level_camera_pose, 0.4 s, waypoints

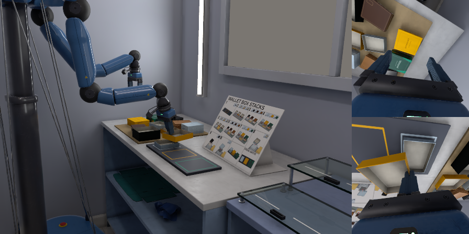R -23 420 1593, 23 95 21, -68 0 74, 1. L -255 287 2058, 0 100 0, -65 0 76, 94. Base. Camera 513, 0 21 98, 100 -1 0
R494605648523595521432500574001 L436572764500600500435500576094 B500500500

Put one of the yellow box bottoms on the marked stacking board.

R498610633527595514453500588000
